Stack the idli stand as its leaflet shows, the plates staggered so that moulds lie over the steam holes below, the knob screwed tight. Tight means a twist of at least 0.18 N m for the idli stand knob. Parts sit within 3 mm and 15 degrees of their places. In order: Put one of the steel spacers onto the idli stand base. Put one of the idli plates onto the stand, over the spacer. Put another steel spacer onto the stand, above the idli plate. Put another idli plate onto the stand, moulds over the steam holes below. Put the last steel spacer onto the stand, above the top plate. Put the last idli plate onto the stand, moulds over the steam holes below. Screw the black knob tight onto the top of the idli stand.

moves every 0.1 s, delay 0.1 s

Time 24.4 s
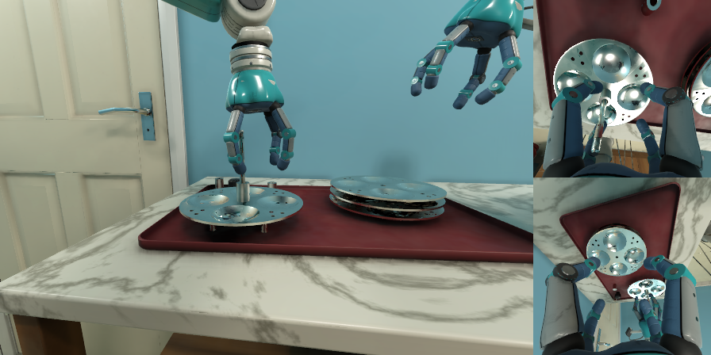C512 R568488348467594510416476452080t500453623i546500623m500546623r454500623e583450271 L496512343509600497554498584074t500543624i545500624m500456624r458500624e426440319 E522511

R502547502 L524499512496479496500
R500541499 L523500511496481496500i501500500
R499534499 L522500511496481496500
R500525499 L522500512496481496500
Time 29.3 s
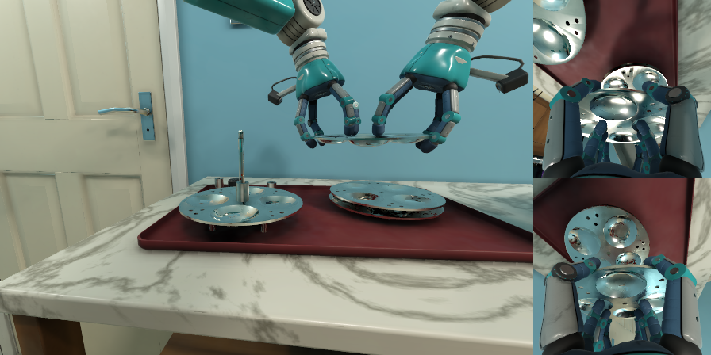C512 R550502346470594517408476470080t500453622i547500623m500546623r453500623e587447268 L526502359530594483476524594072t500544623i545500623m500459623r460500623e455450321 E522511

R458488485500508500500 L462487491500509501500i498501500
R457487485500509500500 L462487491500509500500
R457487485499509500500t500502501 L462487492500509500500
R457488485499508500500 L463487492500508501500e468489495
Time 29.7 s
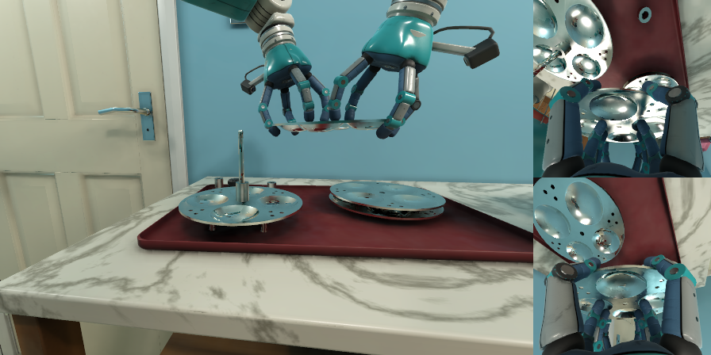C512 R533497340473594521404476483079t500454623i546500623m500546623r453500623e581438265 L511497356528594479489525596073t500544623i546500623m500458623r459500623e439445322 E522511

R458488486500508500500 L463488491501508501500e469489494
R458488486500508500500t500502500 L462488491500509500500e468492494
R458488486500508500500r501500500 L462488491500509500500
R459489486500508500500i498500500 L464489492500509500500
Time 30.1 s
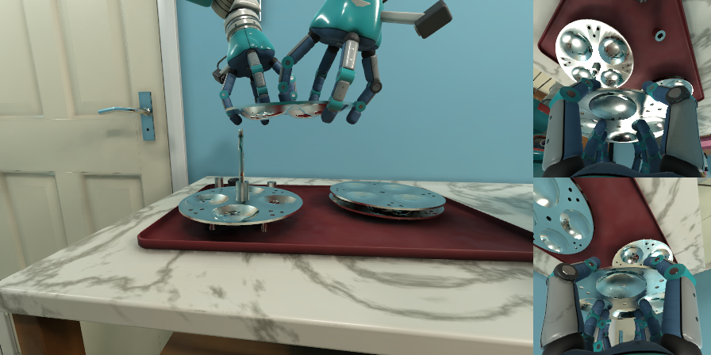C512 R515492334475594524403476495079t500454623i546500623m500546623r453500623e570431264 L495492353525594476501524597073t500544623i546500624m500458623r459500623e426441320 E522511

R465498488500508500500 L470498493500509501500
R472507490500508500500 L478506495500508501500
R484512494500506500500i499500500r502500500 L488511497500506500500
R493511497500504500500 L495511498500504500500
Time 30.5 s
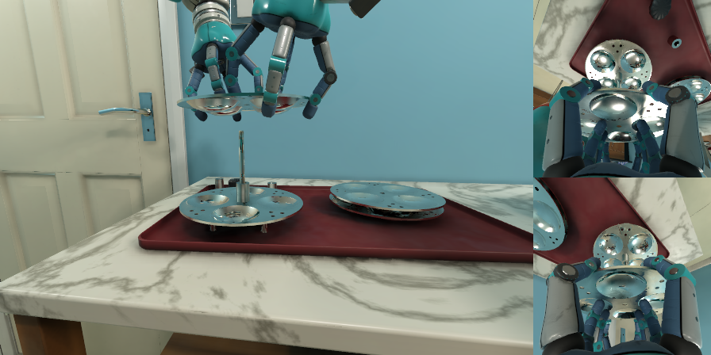C512 R500492330478594527403476506079t500454623i546500623m500546623r453500623e558427262 L483492350522594473513524596073t500544623i546500623m500457623r459500623e416441318 E522511

R499507498 L500507499
R499503499500501500500 L500503500501501500500
hold
Rt500501499
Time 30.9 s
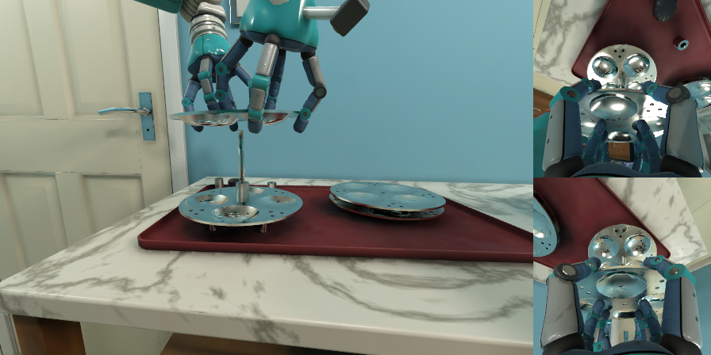C512 R498495329479594528404476510079t500454623i546500623m500546623r453500623e556428262 L481496350521594473516524596073t500544623i545500623m500457623r459500623e414443319 E522511

R500498499
hold
Ri499500500
Ri500500501
Rt500500501i500500501
Ri499500500
hold
R500500500500501500500i499500499 L501500500500502501500
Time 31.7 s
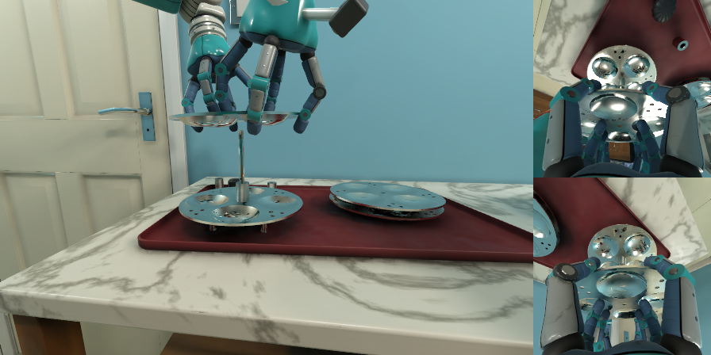C512 R498495329479594528404476510080t500453623i547500624m500546623r453500623e556428262 L481496350521594473517524596073t500544623i545500623m500457623r459500623e414443319 E522511

R500502501500503500500r502500501 L502502502500503501500
R500504501500503500500 L503504503500503500500
R499504501500502500500 L502505502
R499506500r502500500 L501505500501501500500
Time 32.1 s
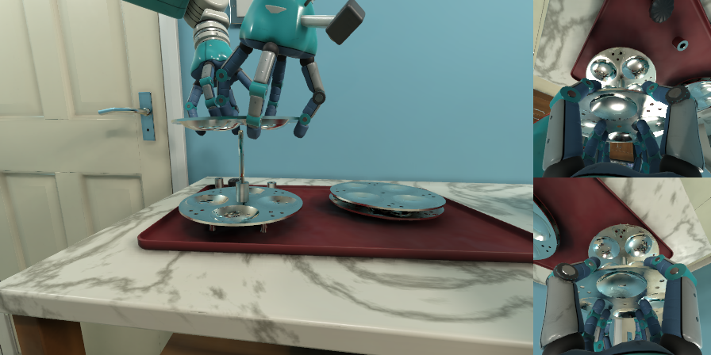C512 R498497330480594528404475513080t500453624i547500623m500546623r454500624e555428262 L482497351519594471520525595073t500544623i545500623m500457623r459500623e416444319 E522511

R500507499 L500506499501501500500
R500507499t500501499 L500507499
R500506499 L500506499
Rr501500499 L500503499
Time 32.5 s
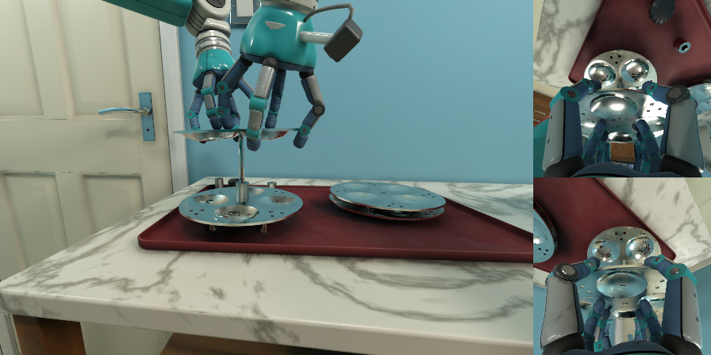C512 R498500330480594529404475514080t500453623i547500623m500546623r454500624e555429263 L482501351519594472521524595073t500544623i545500623m500457623r459500623e417445320 E522511

hold
R499499499t500501500
hold
hold
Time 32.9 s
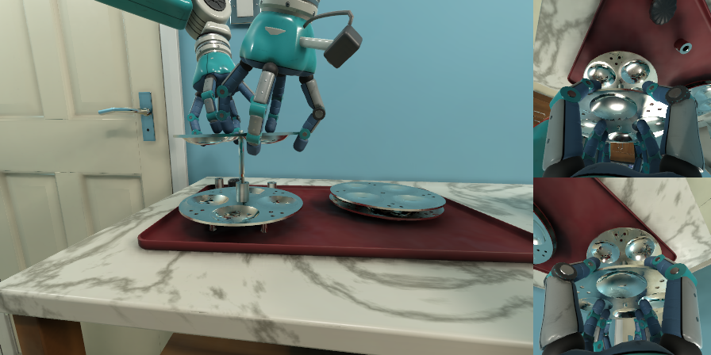C512 R498501330480594528404475514080t500453623i547500623m500546623r454500623e555429263 L482501351519594472521524595073t500544623i545500623m500457623r459500623e417446320 E522511

Re504504503
Ri498500500r500500501e510509506
R500498499e513512509
Rt500499501i501500501m500502500r498500500e513513509 Li499500500
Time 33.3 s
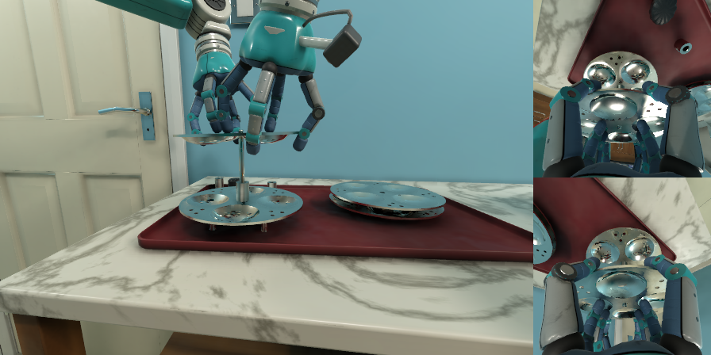C512 R498501330480594528404475514080t500453623i547500623m500546623r454500623e556431264 L482501351519594472521524595073t500544623i545500623m500457623r459500623e417445320 E522511

R499503499 L500504499500500500500t500499500
R499510499501500500500r498500500 L500511499499500499500t500501500i501500500m500499500r499500500
R499517499501500501500 L500519499t500502500i502500500m500498500r498500500
R500523498501501501500 L499524499499500499500t500504500i503500500m500496500r496500500
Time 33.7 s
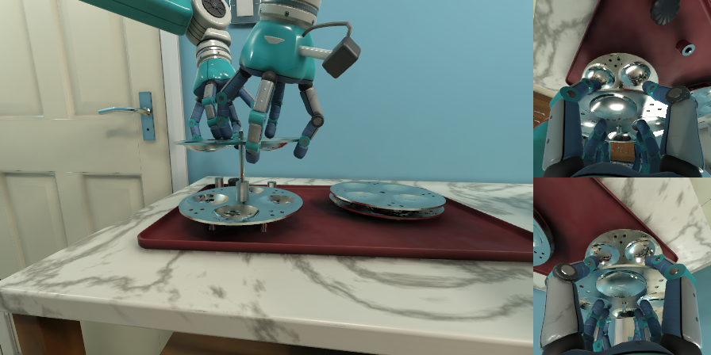C512 R498504330480594529404475514083t500451624i548500624m500548623r452500623e560435267 L482505351520594471521525595074t500545623i546500624m500457623r459500623e416447321 E522511

R501526498501501501500i500500499 L499526501499500499500t500504500i504500500m500495500r495500500e502510505
R501525498502500501500e502510506 L498525501499500499500
R501520498e503510506 L499520500i503500500
R500514498e502509505 L499514500
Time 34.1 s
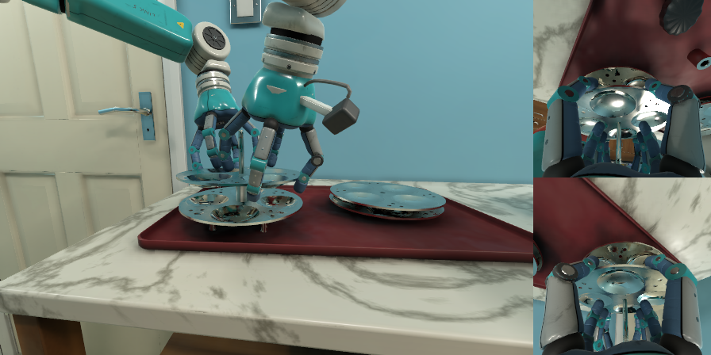C512 R498516329479593531405473514083t500451624i548500623m500548623r451500623e560438269 L482516352521593469521526594083t500549623i550500624m500453623r454500623e416451323 E522511

R500506497t500500499e501504502 L498506501500500500500
R502502495e500497498 L496502503i498500500m500499500r497500500
R505498492e502491495 L495498506
R506496490 L494496508
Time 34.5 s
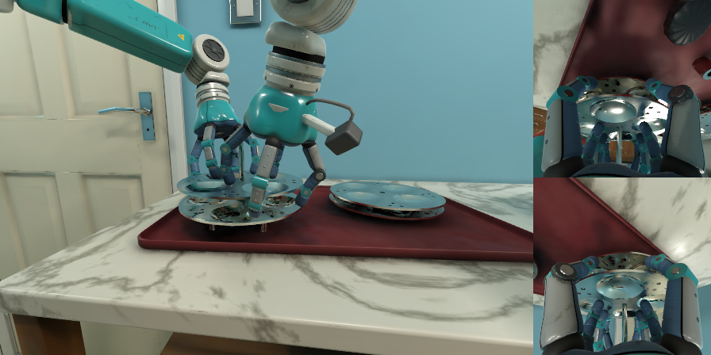C512 R499519328479593531405473514083t500452623i548500623m500548623r451500623e561439269 L481519353521593469521527594084t500549623i550500624m500452623r453500623e416453323 E522511

R506491491 L495491507
R505487493 L496486506
R503482495 L497482504
R501481496 L498480502
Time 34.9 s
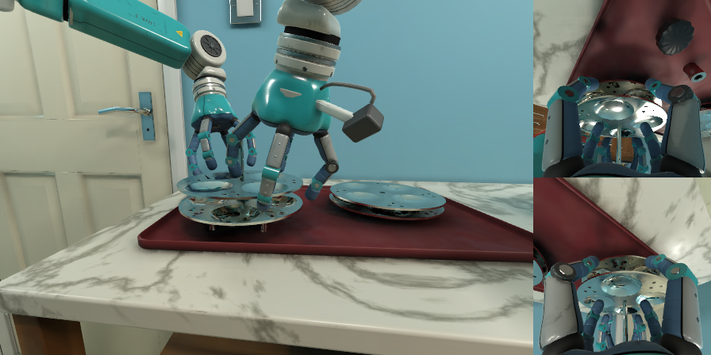C512 R501514325479593531405473514083t500451623i548500623m500548623r451500623e564434266 L479514356521593469521526594084t500549623i549500624m500452623r451500623e417453323 E522511

R500485498 L499485500
R500492499 L499492500
hold
R500498499 L500498499
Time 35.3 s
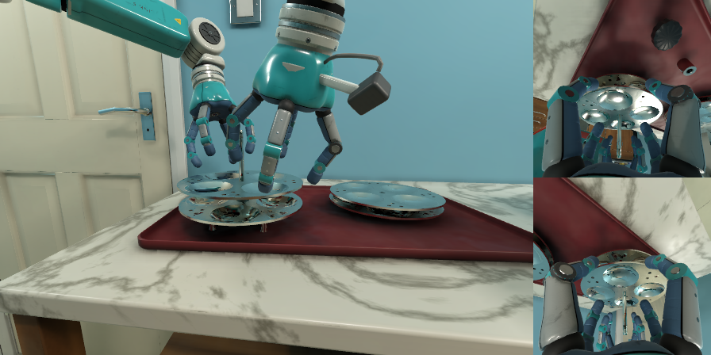C512 R501510324479593531405473514083t500451623i548500623m500548623r451500623e564433265 L479511357521593469521526594084t500549623i549500624m500452623r451500623e417451323 E522511

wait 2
R507499499500497499500t500502500i498500500m500499500r502500500 L506499504502498502500t500497500i498500500m500502500r502500500
R517499499499494499500t500505500i493500500m500493500r507500500 L513500510504496503500t500489500i490500500m500511500r510500500
R531500499499491499500t500502500i499500500m500499500r502500500 L520501515506494505500t500488500i489500500m500512500r511500500
R539500498499488499500 L523501518507493506500t500488500i489500500m500512500r512500500
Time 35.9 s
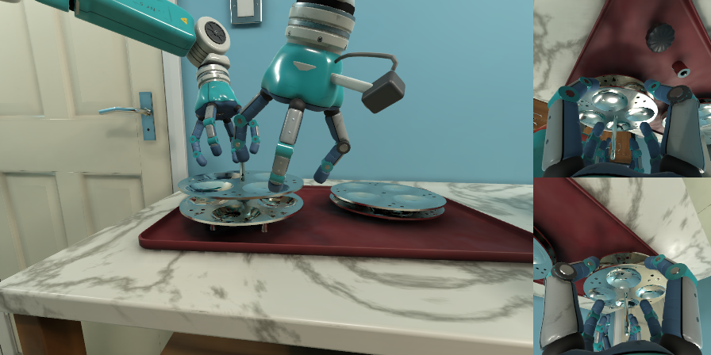C512 R505510324478593530404474510080t500453623i546500623m500546623r453500623e568433265 L481511359520594472518524595077t500545623i547500624m500454623r454500624e420451323 E522511

R545500497499485499500 L525501519507493506500t500499500i498500500m500502500r502500500
R550500497499483499500 L525501519508493506500t500495499i492500498m500508498r508500498
R553501498499483499500 L525501519508492507500t500497500i496500500m500504500r504500500
R553501498499483499500 L524502518509491507500t500496500i495500500m500504500r505500500
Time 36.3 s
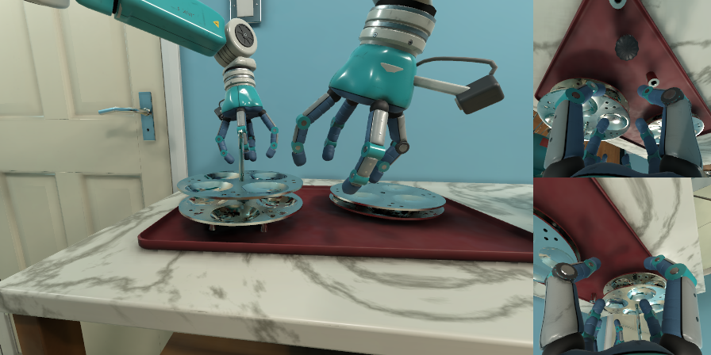C512 R524511324474594524403476490079t500454623i547500623m500547623r454500623e587437263 L491512368513598484506516599058t500536623i537500623m500464623r464500623e434452325 E522511

R552501497499482500500 L521508515509491507500t500497500i495500500m500504500r504500500
R550500497500482500500 L516514512508492507500t500492498i488500497m500512497r512500497
R547500498500484500500 L509517507506494506500t500498499i497500499m500503499r503500499
R540500498500487500500 L504515502504496504500t500502501i502500501m500497501r497500501
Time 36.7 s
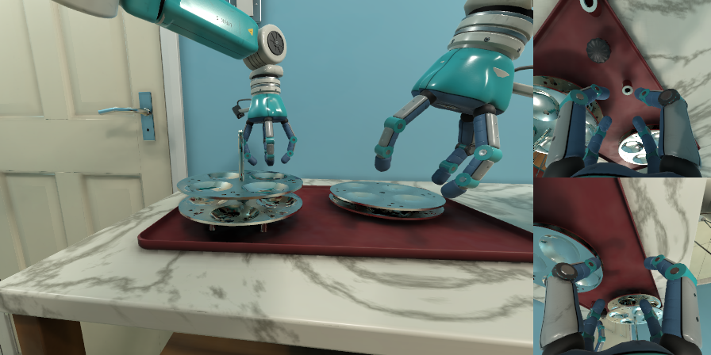C512 R546512323470594516409476466079t500454623i547500623m500547623r454500623e604445258 L500516375504600496493504600045t500530622i529500623m500471622r471500622e449455324 E522511

R529499499500490500500 L501508500502498502500
R519499499500493500500 L500502499501499501500
R509499499
R503499499500499500500 Li501500500
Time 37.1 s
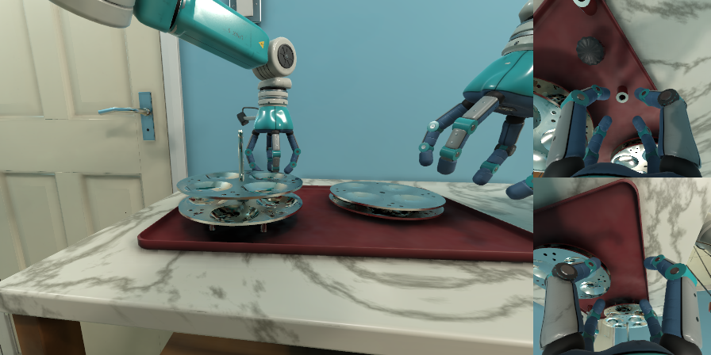C512 R560512322467594511415476453079t500454623i547500623m500547623r454500623e611450254 L501521376500600500488500599049t500532623i531500623m500469623r469500623e451457324 E522511

L499498499
hold
hold
L500505500t500495500i494500500m500505500r505500500
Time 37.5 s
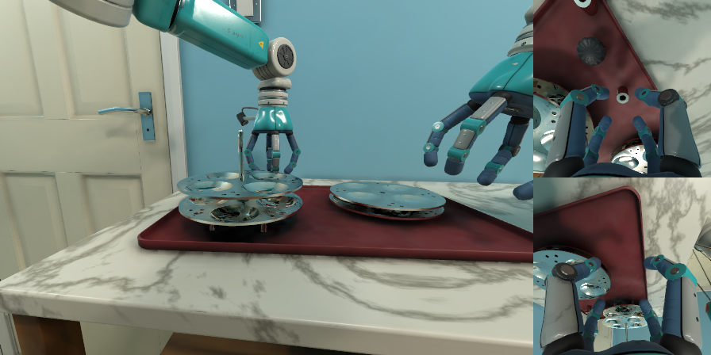C512 R561513322467594510416476452079t500454623i547500623m500547623r454500623e612450254 L501521376500600500488500599049t500532623i532500623m500469623r468500623e451457324 E522511

L500511501
L500514501t500495500i494500500m500505500r506500500
L500512500t500495500i494500500m500505500r506500500
L500509499t500495500i494500500m500505500r506500500
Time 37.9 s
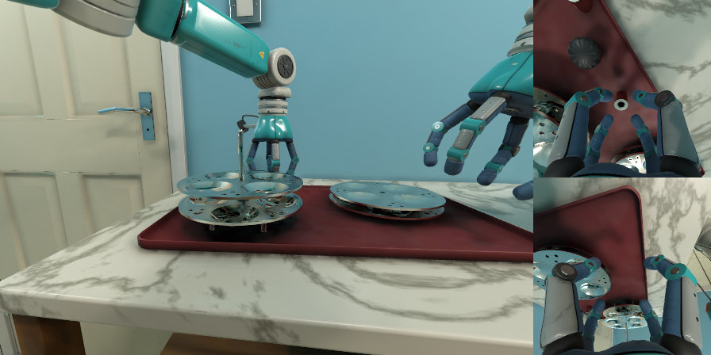C512 R561513322467594510416476452079t500454623i547500623m500547623r454500623e612450254 L501526376500600500488500599039t500526623i526500623m500474623r474500623e452459325 E522511

L500506499t500495500i494500500m500505500r506500500
Lt500495500i494500500m500505500r506500500
Lt500495500i494500500m500505500r506500500
Lt500495500i494500500m500505500r506500500
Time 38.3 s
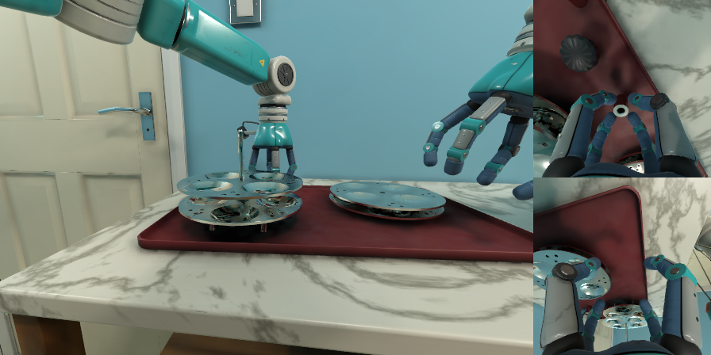C512 R560513322467594510416476452079t500454623i547500623m500547623r454500623e612450254 L501528376500600500488500599027t500520623i519500624m500479623r480500624e452461325 E522511

Lt500495500i494500500m500506500r506500500
Lt500495500i494500500m500506500r506500500
Lt500495500i498500499m500506500r502500499
Lt500499499i496500498m500503499r504500498
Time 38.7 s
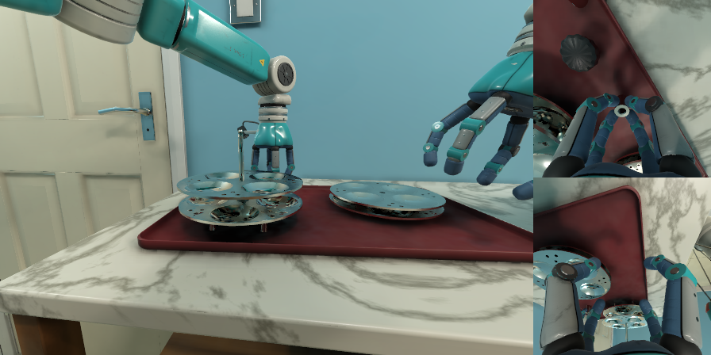C512 R560513322467594510416476452079t500454623i547500623m500547623r454500623e612450254 L501528376500600500488500599017t500514624i515500625m500484624r485500625e452461325 E522511

Lt500495497i490500495m500509495r510500495
Lt500491495i484500492m500515492r516500492
Lt500488494i481500490m500518490r519500490
L499497499
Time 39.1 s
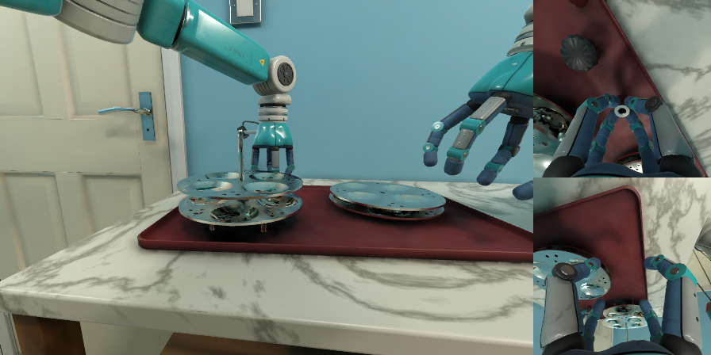C512 R561513322467594510416476452079t500454623i547500623m500547623r454500623e612450254 L501528376500600500488500599014t500513623i513500624m500486623r486500624e452461325 E522511

L499490498
L499481496i482500490
L497472489
L493466481e483469495
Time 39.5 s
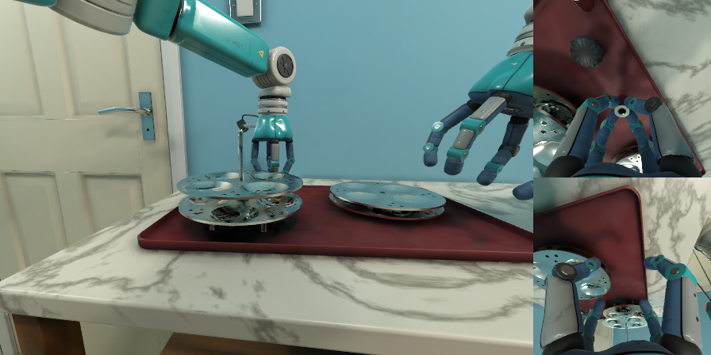C512 R560513322467594510416476452079t500454623i547500623m500547623r454500623e612450254 L501523375500600500488500599014t500513623i513500624m500486623r486500624e451459325 E522511

L490464472e475463491
L488464464e471462489
L486465461
L486465461
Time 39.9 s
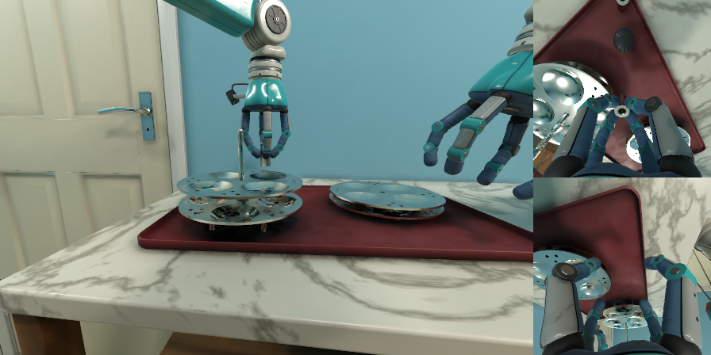C512 R561512322467594510416476452079t500454623i547500623m500547623r454500623e612450254 L497509363500600501488499599014t500513623i513500624m500486623r486500623e441444321 E522511

L487465460
L488465461
L488468465
L489474470
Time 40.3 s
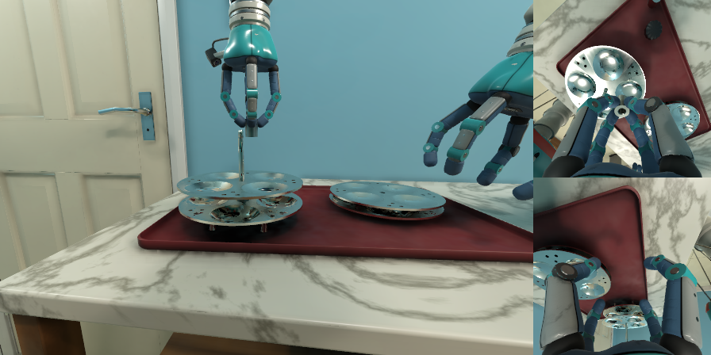C512 R561513322467594510416476452079t500454623i547500623m500547623r454500623e612450254 L492495347500600501488499599014t500513623i513500624m500486623r486500623e429432315 E522511

L493488480
L497500489
L499505495
hold
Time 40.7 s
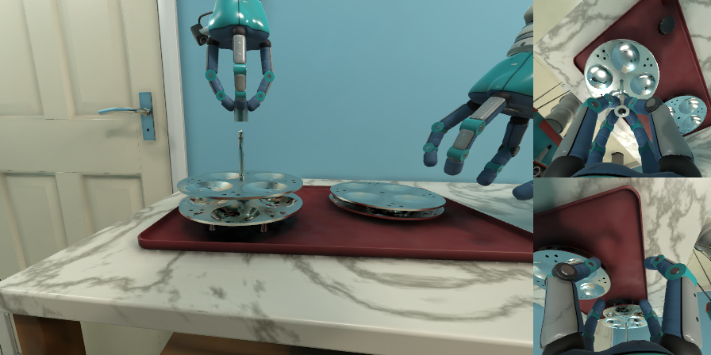C512 R561513322467594510416476452079t500454623i547500623m500547623r454500623e612450254 L489491339500600501489499599014t500513623i513500624m500486623r486500623e423427311 E522511

hold
hold
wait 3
L499500499
L499502500
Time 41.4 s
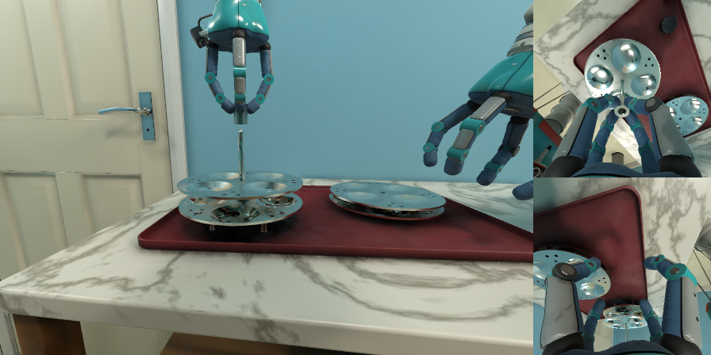C512 R561513322467594510416476452079t500454623i547500623m500547623r454500623e612450254 L489492339500600500489500599014t500513623i513500624m500486623r486500623e423428311 E522511

L499504500
L500505500
L500506499
L499507499
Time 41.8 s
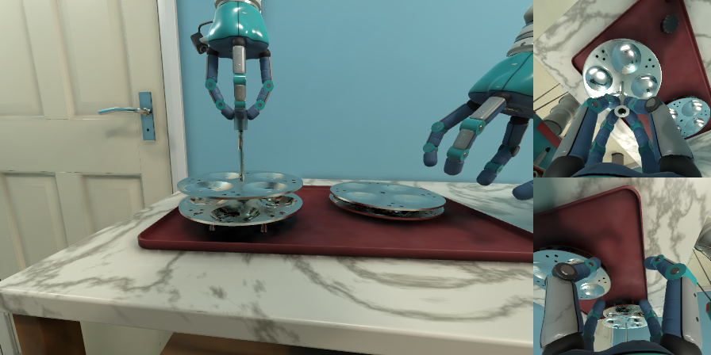C512 R561513322467594510416476452079t500454623i547500623m500547623r454500623e612450254 L489494339500600500489500599014t500513623i513500624m500486623r486500623e423428312 E522511

L499510499
L499515500
L500521499e504505504
L500524499
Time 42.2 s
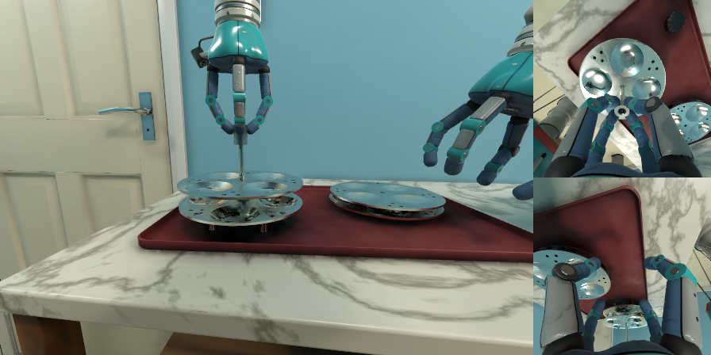C512 R561513322467594510416476452079t500454623i547500623m500547623r454500623e612450254 L489500339500600500488500599014t500513623i513500624m500486623r486500623e423430313 E522511

L500524499
L499522499
L500515499
L500510499
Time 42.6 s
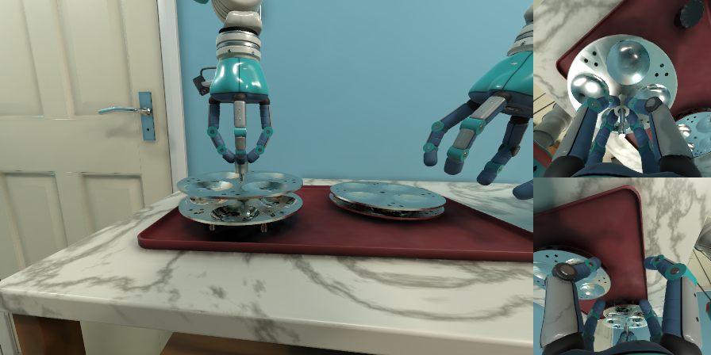C512 R561512322467594510416476452079t500454623i547500623m500547623r454500623e612450254 L489510339500600500488500599014t500513623i513500624m500486623r486500623e425433315 E522511

hold
hold
L499499499
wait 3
R500490500 Lt500494497i491500496m500509496r509500496
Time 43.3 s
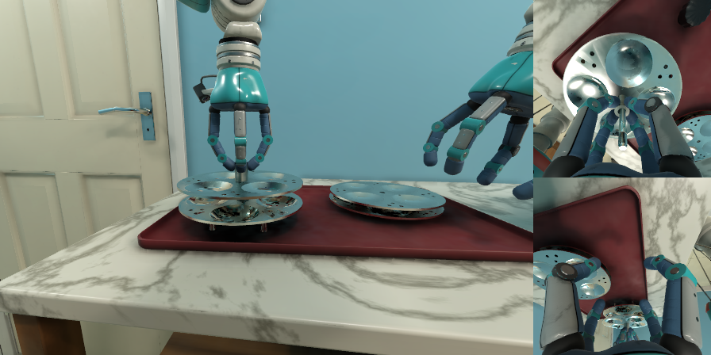C512 R561512322467594510416476452079t500454623i547500623m500547623r454500623e612450254 L489512339500600500489500599014t500513623i513500624m500486623r486500623e425434316 E522511

R501480503 L500498499t500501500i499500500m500501500r501500500
R504474515500501500500 L500490499499499499500t500502500i501500500m500499500r499500500
R508474528 L500482500499498498500t500502500i503500500m500497500r498500500
R511476539500501500500 L500475500498497498500t500503499i503500499m500496499r497500499
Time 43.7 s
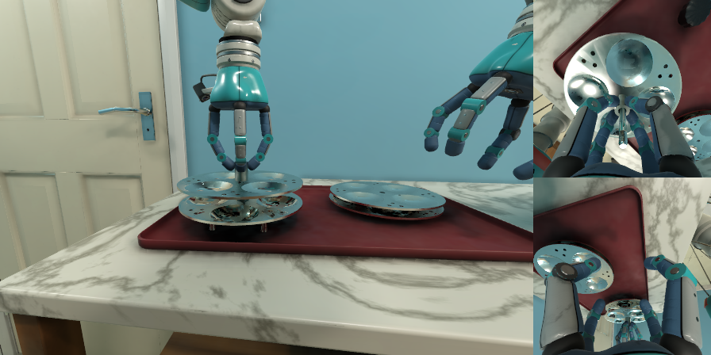C511 R561506325467594510415476453079t500454623i547500623m500547623r454500623e610448255 L489511339500600500488500599017t500515623i515500624m500484624r485500624e425434316 E522511

R513482544500502500500 L499473499498497498500t500507500i509500499m500493499r492500499
R513499542 L501473500498497497500t500515500i516500499m500485499r485500499
R512514538501502500500 L503474501498497497500t500521500i522500500m500479500r479500500
R509527526 L509478504498496497500t500524500i524500500m500476500r476500500
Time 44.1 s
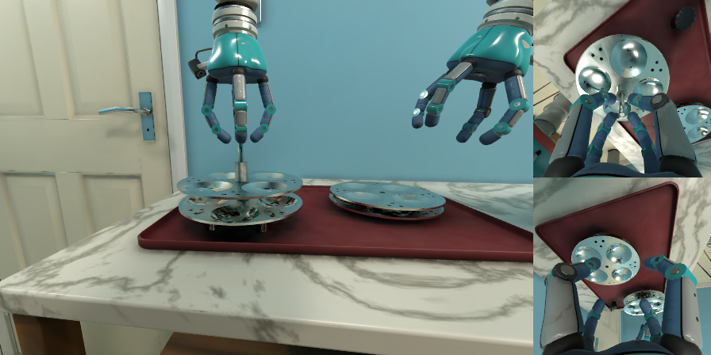C512 R567501344467594510415475454079t500454623i547500623m500547623r454500623e593456269 L489499340505600497483504598039t500526623i526500623m500474623r474500623e422431313 E522511

R505535513501502499500 L516483507497496496500
R503533504501502499500 L521493509497495495500m500490500
R501524500 L522502511498495495500
R500512499 L522508511498496496500e520507506
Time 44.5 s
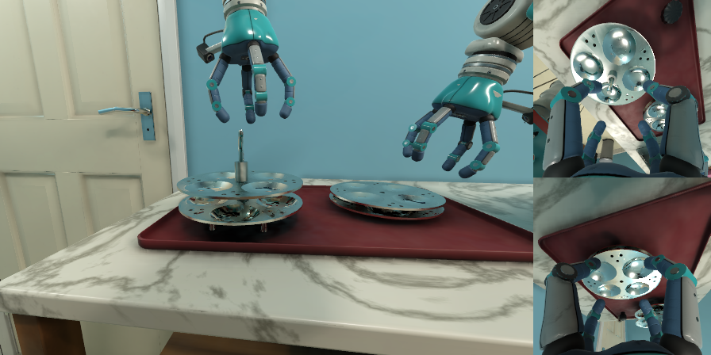C512 R569514350468594511414476456079t500454623i547500623m500547623r454500623e591463271 L495494342510599494478509597078t500546623i545500623m500455623r455500623e426432314 E522511

L522510510498497497500
L522510510499497497500
L522511511499497496500
L522511510499497496500
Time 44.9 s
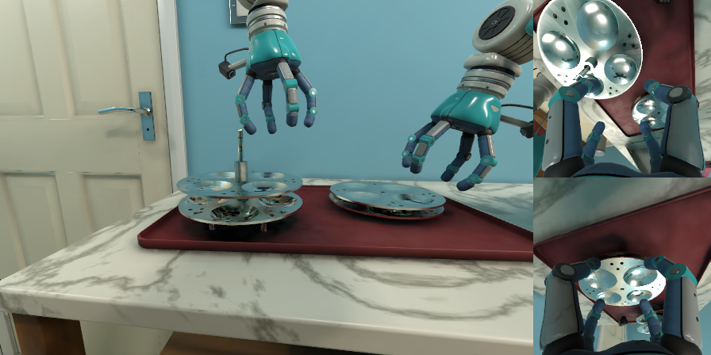C512 R569517350468594512413476456079t500454623i547500623m500547623r454500623e592464271 L505498347516598492473512596080t500547623i546500623m500454623r454500623e434435317 E522511

L521511510499497497500
L522510510499497497500
L522511510499497497500
L521511510499497497500
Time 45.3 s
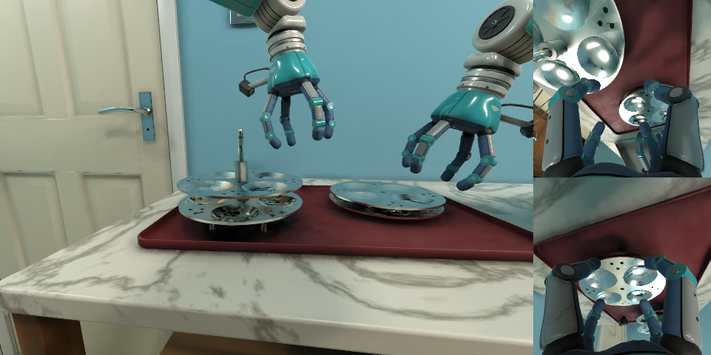C512 R569517350468594512413476456079t500454623i547500623m500547623r454500623e592464271 L515504352521597490470516594080t500547623i546500623m500454623r454500623e443441320 E522511

L521510510499497497500
L522511510498497496500
L522511510498497496500
L521511511499497497500
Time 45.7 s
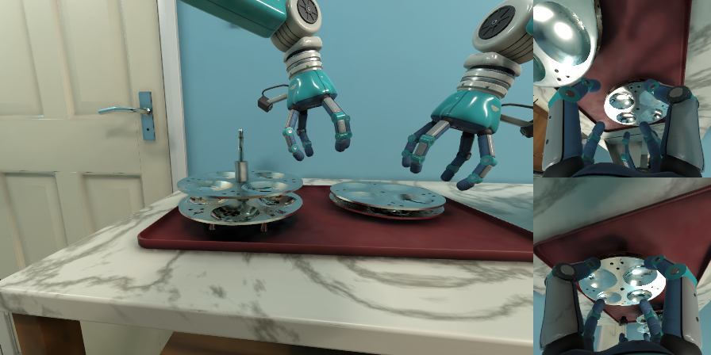C512 R569517350468594512413476456079t500454623i547500623m500547623r454500623e592464271 L524509357526596489466520592080t500547623i546500623m500454623r454500623e452449321 E522511

L520512510499496497500
L516513507499497497500
L509514504499498497500
L503510501500498498500
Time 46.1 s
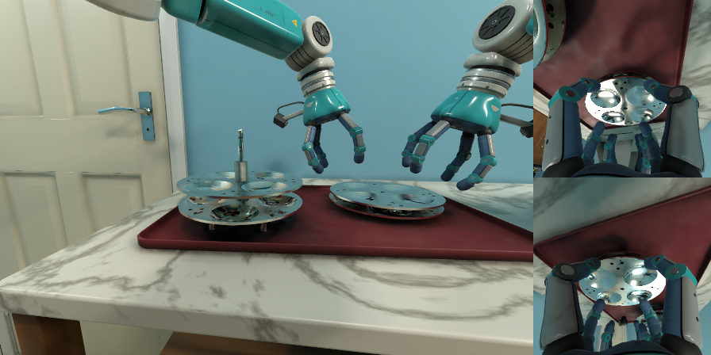C512 R569517350468594512413476456079t500454623i547500623m500547623r454500623e592464271 L533515361530595488463523590080t500547623i546500623m500454623r454500623e461458321 E522511

hold
hold
hold
L500499500
